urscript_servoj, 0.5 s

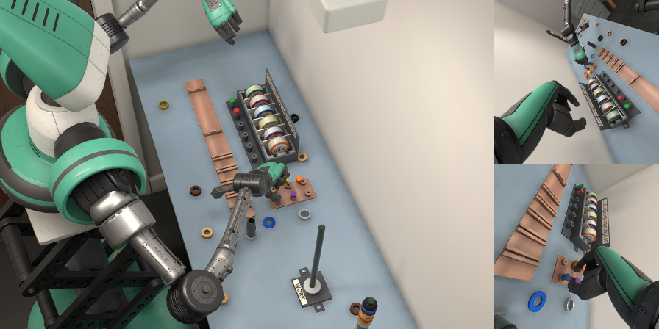R joints 34 63 -48 119 45 -45 -16, 487 -194 56, 37 -21 -90, 49 87 0, 11, tips 15 28 124, 16 66 125, 6 43 74, -10 40 66, -21 39 60. L joints 56 33 -15 96 80 -100 -70, 540 183 285, 40 -7 -91, 17 98 -1, 16, tips 15 -25 124, 15 -68 126, 6 -44 74, -10 -40 66, -21 -39 60. Torso joints 243. Base. Camera -47 -1054 1540, 27 53 -80, 89 -46 0
servoj([0.5955, 1.0947, -0.8426, 2.0704, 0.7839, -0.7874, -0.2820]) # right
rq_move(225) # right
set_thumb([0.015, 0.028, 0.124]) # right
set_index([0.016, 0.066, 0.125]) # right
set_middle([0.006, 0.043, 0.074]) # right
set_ring([-0.010, 0.040, 0.066]) # right
set_little([-0.021, 0.039, 0.060]) # right
servoj([0.9773, 0.5687, -0.2600, 1.6738, 1.3969, -1.7531, -1.2289]) # left
rq_move(213) # left
set_thumb([0.015, -0.025, 0.124]) # left
set_index([0.015, -0.068, 0.126]) # left
set_middle([0.006, -0.044, 0.074]) # left
set_ring([-0.010, -0.040, 0.066]) # left
set_little([-0.021, -0.039, 0.060]) # left
set_torso([0.243])
set_base([0.000, 0.000, 0.0000])

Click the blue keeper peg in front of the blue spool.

servoj([0.5571, 1.0956, -0.8406, 2.0888, 0.6709, -0.7599, -0.2362]) # right
set_index([0.015, 0.065, 0.125]) # right
set_middle([0.006, 0.044, 0.075]) # right
set_thumb([0.015, -0.026, 0.124]) # left
set_middle([0.006, -0.043, 0.074]) # left
set_ring([-0.010, -0.040, 0.065]) # left
set_base([0.000, 0.000, -0.0002])
